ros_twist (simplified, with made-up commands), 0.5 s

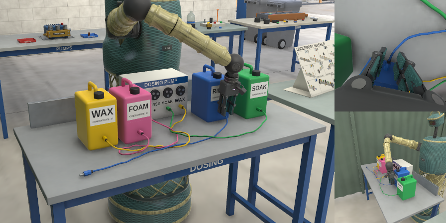R 693 22 75, -15 0 -99, -5 -100 1, 29. Base. Camera 2029 -1114 719, -80 49 -35, 52 85 1

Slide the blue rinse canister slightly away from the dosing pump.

twist: {linear: {x: 0.021, y: 0.001, z: 0.193}, angular: {x: -0.01, y: -0.06, z: 0.00}}
gripper: {position: 0.063}
cmd_vel: {linear: {x: 0.000, y: 0.000}, angular: {z: 0.000}}
